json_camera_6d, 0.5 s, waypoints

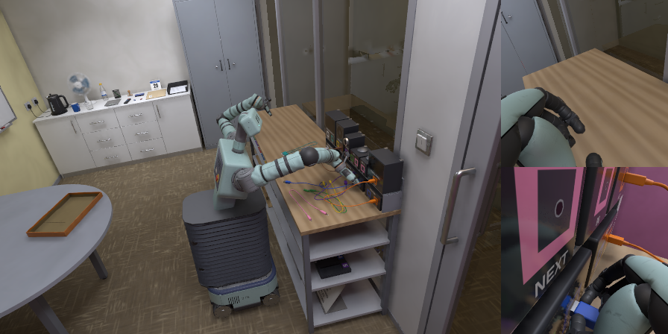R 574 91 1686, 66 61 44, 16 47 -87, 5, tips 14 26 91, 15 49 92, 6 38 52. L 142 -357 2157, 63 66 42, 8 48 -87, 15, tips 14 -20 91, 14 -59 92, 6 -36 62. Base. Camera 1013, -13 -86 -49
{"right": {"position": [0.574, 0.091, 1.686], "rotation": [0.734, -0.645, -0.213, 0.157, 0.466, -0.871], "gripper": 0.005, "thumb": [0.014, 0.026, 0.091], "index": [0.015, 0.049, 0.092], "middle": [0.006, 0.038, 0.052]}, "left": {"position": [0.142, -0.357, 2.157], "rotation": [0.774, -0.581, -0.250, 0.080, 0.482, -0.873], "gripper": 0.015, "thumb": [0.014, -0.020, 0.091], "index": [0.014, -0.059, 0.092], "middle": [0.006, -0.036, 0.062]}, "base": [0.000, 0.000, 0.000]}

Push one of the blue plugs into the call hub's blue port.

{"right": {"position": [0.572, 0.092, 1.686], "rotation": [0.734, -0.645, -0.210, 0.161, 0.467, -0.870], "gripper": 0.007, "thumb": [0.014, 0.024, 0.091], "index": [0.015, 0.052, 0.092], "middle": [0.006, 0.038, 0.052]}, "left": {"position": [0.143, -0.356, 2.159], "rotation": [0.775, -0.580, -0.250, 0.081, 0.484, -0.871], "gripper": 0.015, "thumb": [0.014, -0.020, 0.091], "index": [0.014, -0.059, 0.092], "middle": [0.006, -0.036, 0.062]}, "base": [0.000, 0.000, 0.000]}
